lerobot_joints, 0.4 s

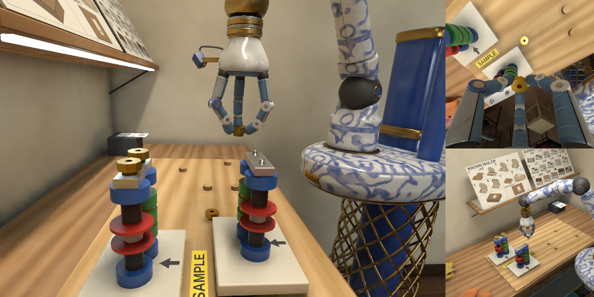R joints -16 25 6 89 -3 66 -168, 516 166 223, 0 -1 -100, -98 -19 0, 24, tips 0 -21 145, 18 10 145, -16 10 145. Torso joints 526. Base. Camera 713 600 300, -35 -91 -25, -94 35 4
{"j1.pos": -15.5, "j2.pos": 25.3, "j3.pos": 6.4, "j4.pos": 89.3, "j5.pos": -3.4, "j6.pos": 65.8, "j7.pos": -168.4, "grip.pos": 17, "thumb_x.pos": 0.0, "thumb_y.pos": -20.5, "thumb_z.pos": 145.4, "index_x.pos": 18.0, "index_y.pos": 9.7, "index_z.pos": 144.8, "middle_x.pos": -16.3, "middle_y.pos": 9.6, "middle_z.pos": 144.7, "t1.pos": 525.7, "forward.pos": 0.0, "left.pos": 0.0, "turn_left.pos": 0.0}

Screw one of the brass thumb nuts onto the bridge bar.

{"j1.pos": -21.7, "j2.pos": 31.9, "j3.pos": 11.1, "j4.pos": 77.0, "j5.pos": -6.5, "j6.pos": 71.5, "j7.pos": -171.4, "grip.pos": 7, "thumb_x.pos": 0.0, "thumb_y.pos": -13.5, "thumb_z.pos": 142.4, "index_x.pos": 8.8, "index_y.pos": 5.2, "index_z.pos": 140.9, "middle_x.pos": -7.8, "middle_y.pos": 4.6, "middle_z.pos": 140.7, "t1.pos": 525.7, "forward.pos": 0.0, "left.pos": 0.2, "turn_left.pos": 0.0}
